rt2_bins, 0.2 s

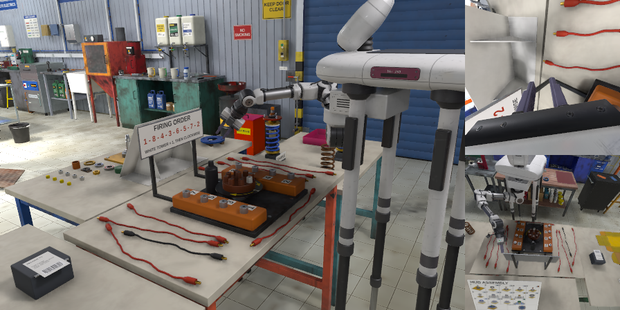R 836 48 195, 58 22 -79, -67 -42 -61, 28. Base. Camera -422 1270 662, 66 -68 -31, -72 -69 -4

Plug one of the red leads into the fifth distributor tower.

0 135 133 117 108 118 148 189 128 128 128
